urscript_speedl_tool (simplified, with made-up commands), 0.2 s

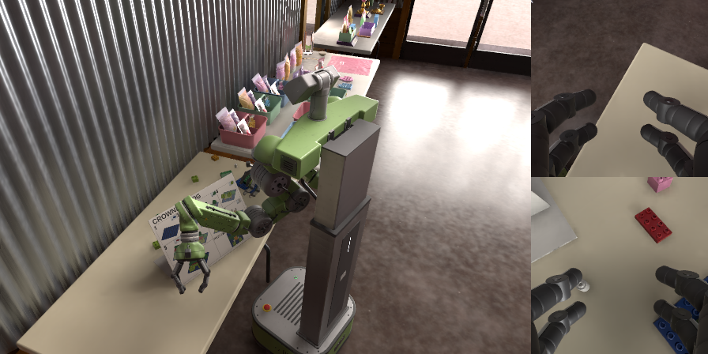R -84 1202 1487, -58 80 -14, -24 -1 97, 68, tips 18 -42 147, 18 42 147, -18 42 147, -18 -42 147. L -230 1051 790, 6 77 -64, -100 0 -9, 43, tips 18 30 146, 18 -30 147, -18 -30 147, -18 30 147. Base. Camera 1279, 0 60 80, 100 -1 0

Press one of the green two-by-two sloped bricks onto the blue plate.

right: speedl(in_tool([-0.002, -0.108, -0.008, 0.38, 0.05, -0.54]), a=5)
right: rq_move(117)
right: set_thumb([0.000, 0.000, 0.000])
right: set_index([0.000, 0.000, 0.000])
right: set_middle([0.000, 0.000, 0.000])
right: set_ring([0.000, 0.000, 0.000])
left: speedl(in_tool([0.000, 0.000, 0.000, 0.00, 0.00, 0.00]), a=5)
left: rq_move(167)
left: set_thumb([0.000, 0.000, 0.000])
left: set_index([0.000, 0.000, 0.000])
left: set_middle([0.000, 0.000, 0.000])
left: set_ring([0.000, 0.000, 0.000])
set_base([0.000, 0.000, 0.00])
